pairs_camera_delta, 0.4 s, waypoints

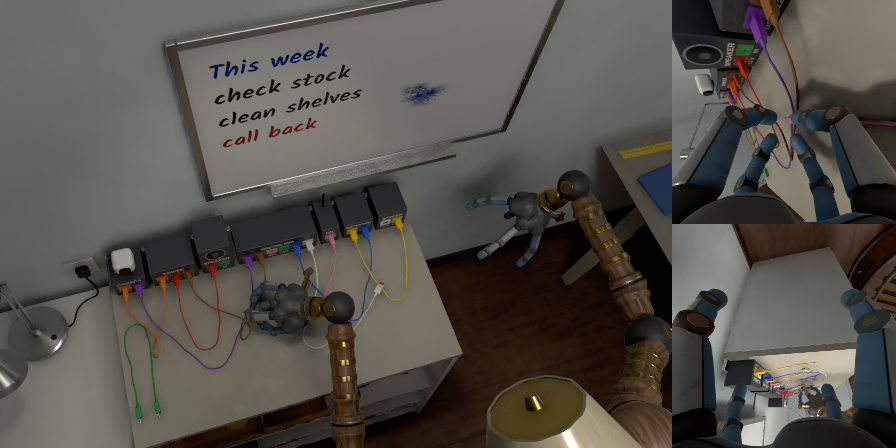R 462 28 1893, -53 45 71, -51 50 -70, 195, tips 0 -110 179, 109 0 179, 0 109 179, -109 0 179. L -215 233 1800, -78 9 61, 59 -22 78, 35, tips 0 28 179, 27 0 179, 0 -27 179, -27 0 179. Base. Camera 1755, 4 -47 -88

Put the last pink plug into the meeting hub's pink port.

R: position x=+0 y=+0 z=+0 thumb thumb_x=+0 thumb_y=+0 thumb_z=+0 middle middle_x=+0 middle_y=+0 middle_z=+0 ring ring_x=+0 ring_y=+0 ring_z=+0 | L: position x=-15 y=+7 z=+21 rotation rx=+0.1 ry=+0.1 rz=+0.2 grip=+1 thumb thumb_x=+0 thumb_y=-1 thumb_z=+0 index index_x=+0 index_y=+0 index_z=+0 middle middle_x=+0 middle_y=+0 middle_z=+0 ring ring_x=+0 ring_y=+0 ring_z=+0 | base forward=+0 left=+0 turn_left=+0.0
